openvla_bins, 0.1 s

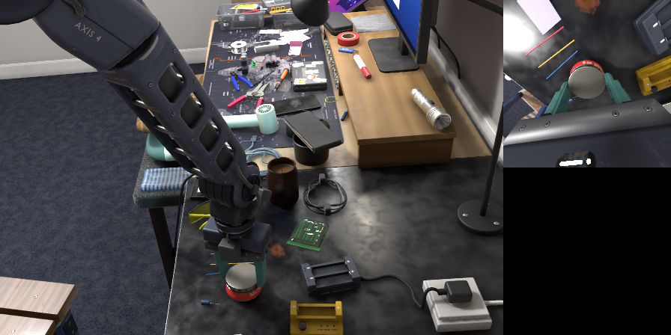R -17 199 1022, 8 80 59, 93 15 -34, 63. Camera 800, -9 -80 -59

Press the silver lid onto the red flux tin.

128 129 129 128 128 128 120
